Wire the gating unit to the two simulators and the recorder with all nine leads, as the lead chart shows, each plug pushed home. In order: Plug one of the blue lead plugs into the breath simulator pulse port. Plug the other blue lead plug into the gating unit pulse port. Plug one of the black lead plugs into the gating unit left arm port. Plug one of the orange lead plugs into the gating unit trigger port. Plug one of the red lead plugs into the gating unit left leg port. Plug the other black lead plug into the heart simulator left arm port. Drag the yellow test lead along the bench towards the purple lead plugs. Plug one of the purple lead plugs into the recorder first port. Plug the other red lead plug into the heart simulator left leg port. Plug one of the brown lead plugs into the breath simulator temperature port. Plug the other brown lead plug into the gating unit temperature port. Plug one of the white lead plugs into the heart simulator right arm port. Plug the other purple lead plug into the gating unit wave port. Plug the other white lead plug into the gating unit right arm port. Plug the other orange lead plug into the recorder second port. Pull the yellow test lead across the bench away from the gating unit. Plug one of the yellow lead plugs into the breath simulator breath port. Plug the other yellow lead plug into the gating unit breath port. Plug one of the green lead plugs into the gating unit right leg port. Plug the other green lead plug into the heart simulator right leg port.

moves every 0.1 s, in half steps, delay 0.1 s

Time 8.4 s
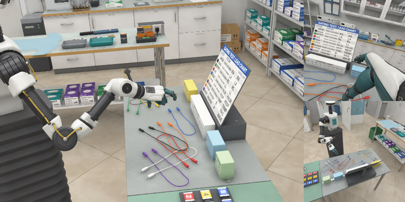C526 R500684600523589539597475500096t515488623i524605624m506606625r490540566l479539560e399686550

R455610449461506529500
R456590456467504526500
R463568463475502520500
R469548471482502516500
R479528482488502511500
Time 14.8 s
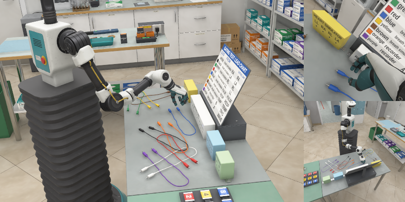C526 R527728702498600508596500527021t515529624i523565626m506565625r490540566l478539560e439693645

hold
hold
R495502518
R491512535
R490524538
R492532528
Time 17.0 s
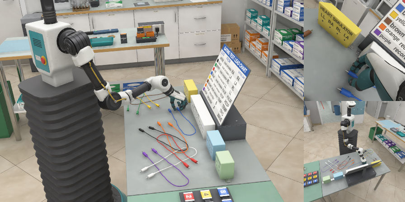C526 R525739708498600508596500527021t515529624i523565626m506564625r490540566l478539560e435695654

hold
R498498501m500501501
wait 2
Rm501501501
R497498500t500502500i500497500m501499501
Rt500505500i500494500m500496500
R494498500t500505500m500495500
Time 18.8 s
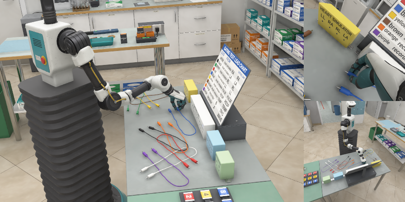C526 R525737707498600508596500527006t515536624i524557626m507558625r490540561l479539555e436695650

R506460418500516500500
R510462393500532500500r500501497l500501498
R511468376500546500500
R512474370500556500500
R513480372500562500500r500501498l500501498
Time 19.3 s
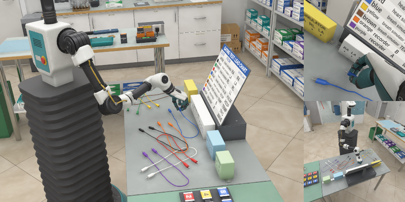C526 R528728682500600508600500503006t515536624i523557625m506558625r490541558l479540552e439689626

R514484373500566500500
R514488376500568500500
R514490379498568501500r499502499
R514492382498566501500
R515496383497566500500
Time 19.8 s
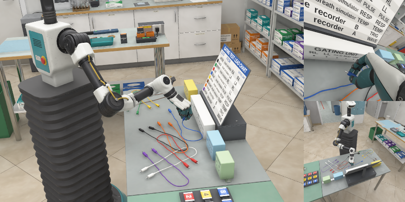C526 R532726651504600508586501448006t515536624i523557625m506558625r490543556l478541551e445675607

R515498383497566500500
R515500383500566500500
R517500379500568500500
R517504376498568501500
R520508377497562500500
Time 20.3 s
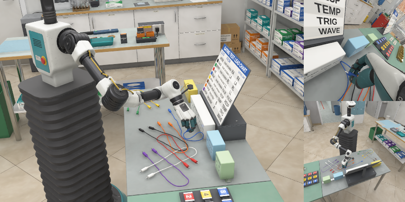C526 R536726620507600504543501410006t515536624i523557625m506558625r490543555l478541551e452663601

R522514380499556498500
R522520401500540500500
R520526429500522500500
R511520464
R504508489497500500500
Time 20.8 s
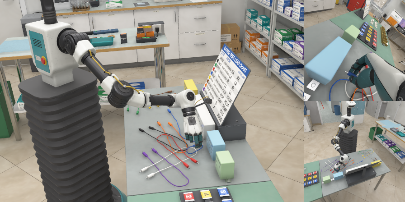C526 R542732595508600502509501400006t515536624i523557625m506558625r490543555l478541551e457665607

hold
hold
hold
R500496503
R504496502500502497500
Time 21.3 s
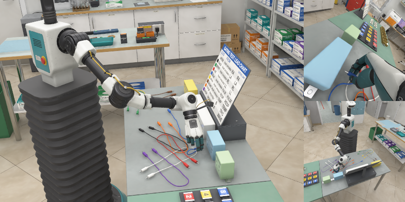C526 R543733594508600501509500400006t515536624i523557625m506558625r490543555l478541551e457666608

R508496503500504497500
R510498505499506498500
R508498506500504500500
R508498503
R510496502
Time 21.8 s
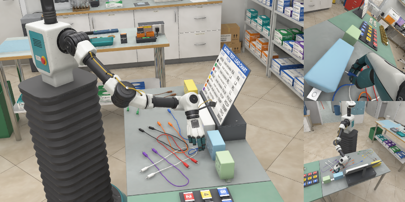C526 R545733595509600501506500400006t515536624i523557625m506558625r490543555l478541551e459668613

R508496503
R508494503
R508494503
R508494503
R505496503
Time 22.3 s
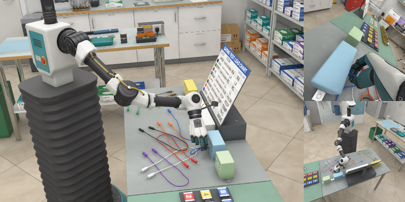C526 R548733595509600501506500400006t515536624i523557625m506558625r490543555l478541551e461668618

R504496505
R504496505
R504496505
R507496505
hold
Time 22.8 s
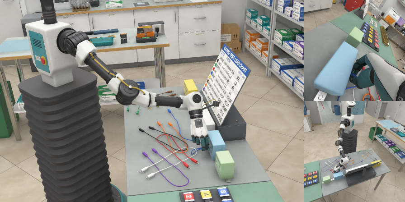C526 R549733595508600501506500400006t514536624i523557625m506558625r490543555l478541551e463669620

R507494505
R504496505
R505494506
hold
hold
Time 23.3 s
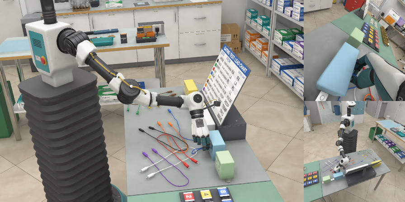C526 R550733595508600501506500400006t514536624i523557625m506558625r490543555l478541551e464669622

R497496503
hold
hold
hold
hold
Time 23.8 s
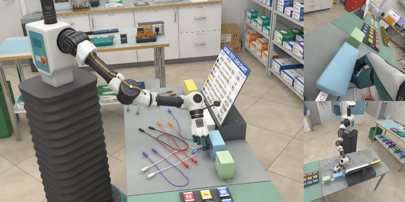C526 R550733595509600501506500400006t514536624i523557625m506558625r490543555l478541551e463669621

hold
R498496504t501511497i499494498m500495498
Rt500501500i500499500m500499500
Rt500498500i500502500m500502500
Rt500497500i500504500m500504500
R497496503
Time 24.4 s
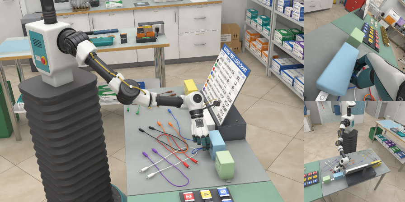C526 R550733596509600501506500400011t514534624i523559626m506560625r490543555l478541551e463669621

hold
hold
hold
R492496499500498497500i500501500r500499502l500499501
R485498498499496496500r500498504l500499504
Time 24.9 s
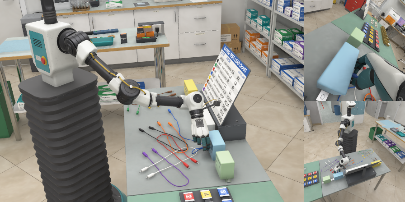C526 R550733596509600501506500400015t514532624i523562626m506562625r490543556l478541551e462669620

R480500499500496494500t501499500r500499503l500499503
R482500500502496496500r500499506l501499505
R484498500500496497500l501500503
Rr500500503l500500503
Rr500500502l500500502
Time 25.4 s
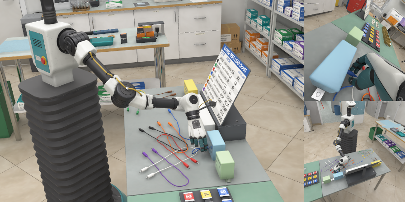C526 R547734595512599501510500400016t515531624i523563626m506562625r490541563l478540557e458668612

Rr500500502
Rl501500501
Rt500505500i501494500m500495500r500499502l501499501
R497496500
Rt500505500i500493499m500495500
R498496501t500499500i499498499m500495500
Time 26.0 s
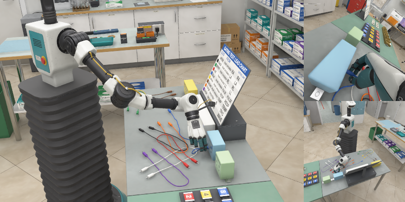C526 R547734595512599501510500400009t515534625i524559626m506557625r490540566l479539559e458668612

R500496503m500495500
R503496503t500503499i499497499m500499499
R505496506t501516496i499492498m500497498r500500499
R509494508t503527490i498487496m500492495r500500497l500500498
R514494509t505533485i497483493m499486492l501500497
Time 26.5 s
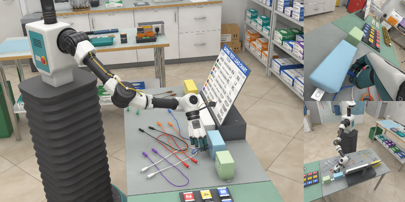C526 R547734595512599501509500400006t514536624i524558626m506555625r490540565l479539559e459669614

R518494511t506531486i497482492r500500497
R520494511t506531486m499485492r500500497l501501497
R522492513r500500497
R522492516r500500497l500500498
R517492514i494483493r500501497l500500498
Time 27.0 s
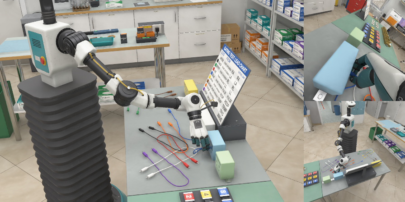C526 R549734595511599500508499400005t513536624i526557626m508555625r490540560l479540554e461669619

hold
hold
Ri496482493m497485492r500501498l500501499
hold
R509494511t503516495i497490497m500492497r500500499
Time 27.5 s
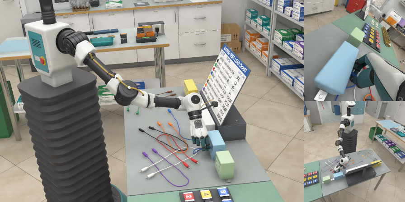C526 R550734596511599500508499400005t511537624i526558626m502555625r490541557l478540552e462669620

R495496504502500499500t502500501i499500500m505499500r500499501l500499501
R490496501500500500500t502497500i499501499m505502499
R493496501t502496500i500503499m502503499r500500501
R491488514t501492499i500507499m501509499r500500502l501500502
R479472534t502494500i499506499m500509500r500500504
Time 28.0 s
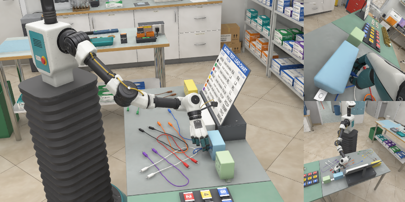C526 R549734596511599500508499400016t513531624i525564626m508561625r490540559l478539553e460669616

R467462563500490500500t502497500m499507499r500500504l500500502
R458464592500474500500i498498499r500500504l500500502
R455472613501460502500i499497500m499499500
R455478619500446503500i500498500m499497500r500500502l500500502
R458482622500438503500r500500502
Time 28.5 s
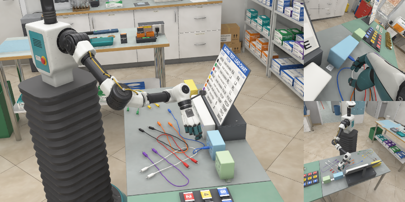C526 R539726618511599503533499406023t515528624i524566625m506567625r490540564l479539557e453668605

R459488618500434503500i500499500m500498500l500500502
R464490614501434502500
R467492611501432502500l500500502
R467492611501432502500
R467492608501432502500
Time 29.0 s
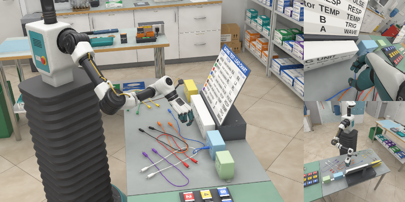C526 R530724646506600507579500439022t515528624i524565625m506565625r490540566l478539559e445674605

R467494608500434500500l501500500
R467496608500434500500
R467498611500434500500
R467500611500434500500
R467504614500434500500
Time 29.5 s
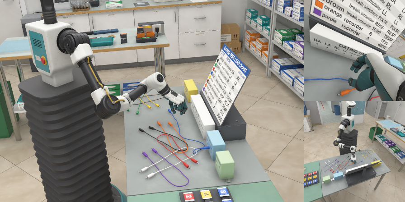C526 R521724673501600509600500491022t515528624i524565625m506565625r490540566l479539559e437685616

R466506620500436500500
R468510610500448500500
R474516586500468500500
R482518555500484500500
R491510526
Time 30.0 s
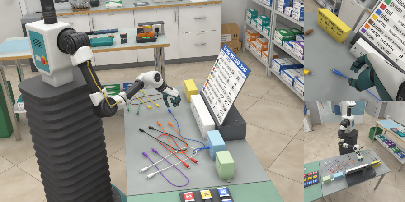C526 R515728697497600508596500528022t515528624i524565625m506565625r490540566l479539559e431695636

hold
hold
hold
hold
R493504519
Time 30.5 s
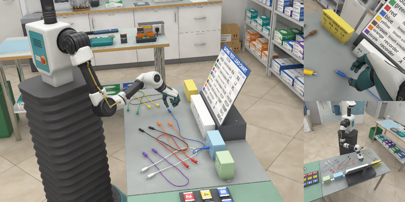C526 R514728698497600508596500529022t515528624i524565625m506565625r490540566l479539559e430695637

R488514535
R487526537
R491534526
R495534515
R497530505
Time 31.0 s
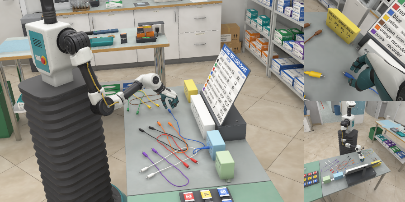C526 R512735704497600508596500529022t515528624i524565625m506565625r490540566l479539559e426698646

R498524501
R499520498
R498510501
hold
hold
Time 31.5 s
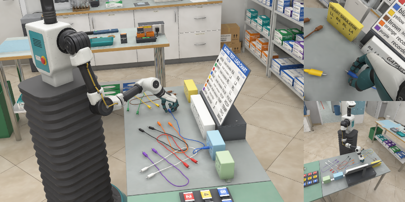C526 R512739704497600508596500529022t515528624i524565625m506565625r490540566l479539559e425698646

Rt500505500i500495500m500496500
hold
Ri500495500m500496500
Rt500504500i500495500m500496501
Rt500504500i500495500m500496501
Rt500499500i500498500m500496500
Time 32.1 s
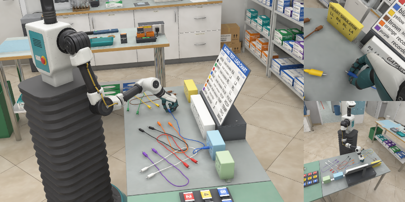C526 R512739704498600508596500529010t515533625i524558626m506559625r490540566l479539559e425698646

Rt501505498i499497499m500498499
Rt502515495i499494497m500495497r500500498l500500498
Rt502523491i498491496m499493496r500500497
Rt502523491i498490496m499492496l500500497
Rm499491496r500500497
